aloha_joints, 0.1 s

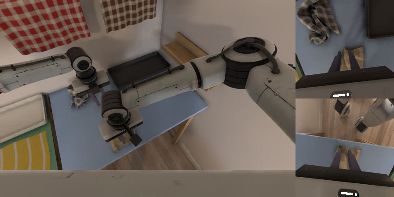R joints 82 -4 -109 96 79 -72 73, 307 84 38, 0 0 -100, -50 87 0, 26. L joints 70 42 -87 92 72 -79 -99, 486 224 40, 3 2 -100, 50 -86 0, 28. Torso joints 376. Base. Head 0 56. Camera 141 0 573, 56 0 -83, 0 -100 0
[1.218, 0.740, -1.527, 1.609, 1.265, -1.382, -1.721, 0.22, 1.425, -0.074, -1.905, 1.673, 1.387, -1.264, 1.278, 0.20, 0.376, 0.000, 0.000, 0.000, 0.000, 0.976]

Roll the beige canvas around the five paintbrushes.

[1.210, 0.738, -1.530, 1.603, 1.258, -1.373, -1.723, 0.22, 1.416, -0.076, -1.913, 1.665, 1.379, -1.258, 1.276, 0.20, 0.376, 0.000, 0.000, 0.000, 0.000, 0.976]
